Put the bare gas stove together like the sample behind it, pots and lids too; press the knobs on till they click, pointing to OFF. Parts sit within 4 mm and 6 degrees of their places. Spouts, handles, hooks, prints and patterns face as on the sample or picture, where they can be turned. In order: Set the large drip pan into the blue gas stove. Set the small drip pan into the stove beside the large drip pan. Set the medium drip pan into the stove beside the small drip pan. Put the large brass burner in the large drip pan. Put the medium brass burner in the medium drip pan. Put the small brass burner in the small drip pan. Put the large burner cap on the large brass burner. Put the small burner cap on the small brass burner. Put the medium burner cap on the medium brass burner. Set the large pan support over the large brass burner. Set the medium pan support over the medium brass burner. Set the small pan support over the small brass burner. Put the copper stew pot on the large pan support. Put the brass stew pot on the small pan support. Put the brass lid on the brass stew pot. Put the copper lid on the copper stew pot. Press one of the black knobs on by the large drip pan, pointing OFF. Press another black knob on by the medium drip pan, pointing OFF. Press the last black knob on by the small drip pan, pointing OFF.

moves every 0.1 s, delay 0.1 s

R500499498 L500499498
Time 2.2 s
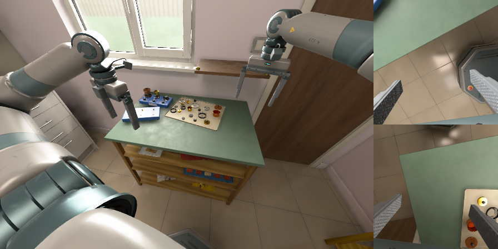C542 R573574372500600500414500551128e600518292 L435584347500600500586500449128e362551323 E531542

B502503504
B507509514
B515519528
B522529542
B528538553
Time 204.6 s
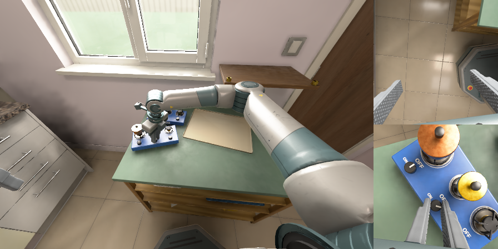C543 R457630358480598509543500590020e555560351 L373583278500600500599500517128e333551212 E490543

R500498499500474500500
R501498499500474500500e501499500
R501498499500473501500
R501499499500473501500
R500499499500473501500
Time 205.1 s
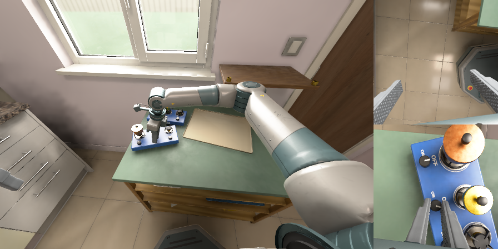C543 R457630358478598502509500600020e557560351 L373584278500600500599500517128e333551212 E490543

R500499499500474500500
R500499499500474500500
R500499499500477500500
R500499499500480500500
R500499499500486501500
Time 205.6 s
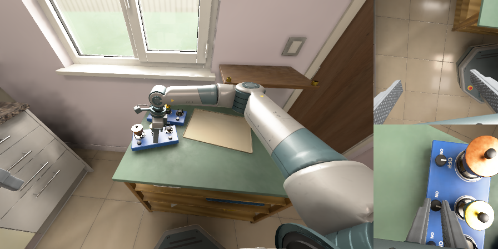C543 R456630358479598494475501597020e555560350 L373584278500600500599500517128e333551212 E490543

hold
R501500499500496501500
hold
hold
hold
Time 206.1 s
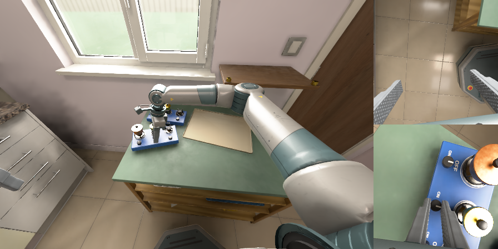C543 R457630358479597492465500594020e555561350 L373584278500600500599500517128e333551212 E490543

hold
R500503499
R500506499
R500509499
R500511499
R499513499
R499515499
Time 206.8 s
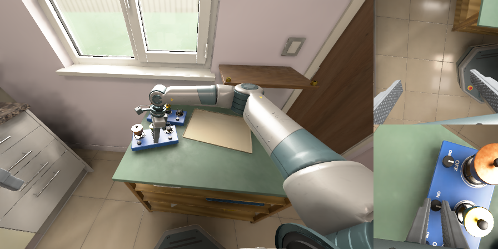C543 R456631358479597492465500594020e554561351 L373584278500600500599500517128e333551212 E490543

hold
R499514499
R499510499
R500505499
R500502499
R500500499
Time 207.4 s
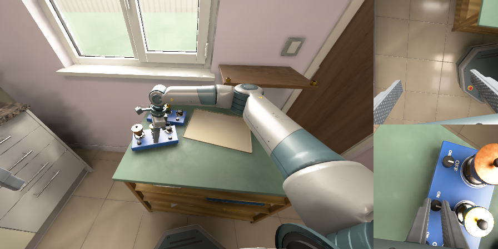C543 R456631358479597492465500594020e554561351 L373584278500600500599500517128e333551212 E490543

hold
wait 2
R500498499
R500497499
hold
hold
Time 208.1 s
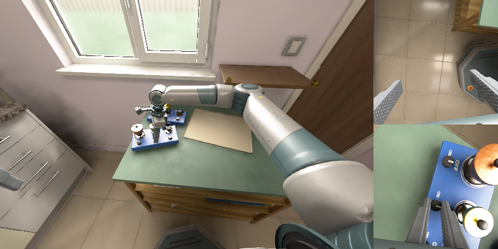C543 R456631358479597492465500594020e555561350 L373584278500600500599500517128e333551212 E490543

R500497499500500500510
R501497499500500500509
hold
hold
R503495498
R504486496
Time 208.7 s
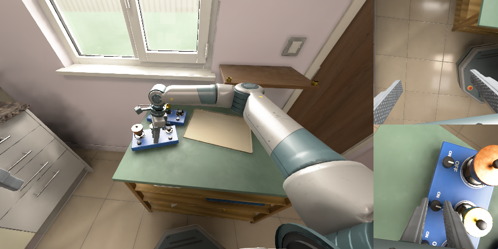C543 R457630358479597492465500594029e555561350 L373584278500600500599500517128e333551212 E490543

R507471492
R511456487
R515445483
R517438481
R518435480e513461499
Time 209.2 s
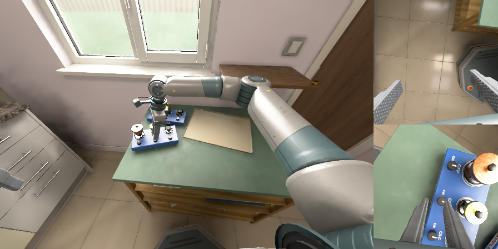C543 R460614353479597492465500594029e559552351 L373584278500600500599500517128e333551212 E490543

R517435480e514458497
R516441482e510463497
R513451484e507471497
R510464489e506479497
Re503488498
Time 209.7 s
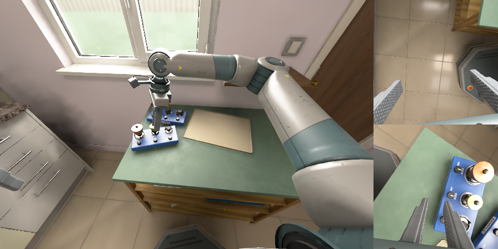C543 R465593347479597492465500594029e564538350 L373584278500600500599500517128e333551212 E490543

R504490497
hold
hold
hold
hold
R501500499500500500540
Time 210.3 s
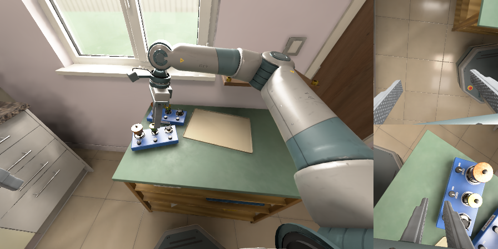C543 R466590346479597492465500594029e565536349 L373583278500600500599500517128e333551212 E490543

R501500499500500500540
R501500499500500500540
R501499499500500500540
R501499499500500500540
R501499499500500500523
